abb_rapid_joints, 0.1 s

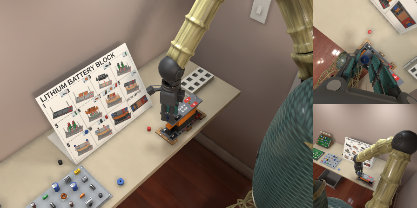R joints 145 16 30 130 -54 -37 58, 543 -87 984, 0 0 -100, 11 -99 0, 33. Torso joints 643. Camera 238 683 1964, 28 -60 -75, -91 -42 0
MoveAbsJ [145.0,16.3,29.6,129.6,-53.5,-37.3,58.4], vmax, fine, tool0;
g_MoveTo 33.5;
Set_torso [643.3];

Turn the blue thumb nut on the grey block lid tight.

MoveAbsJ [141.8,20.3,33.1,129.7,-59.9,-41.3,40.2], vmax, fine, tool0;
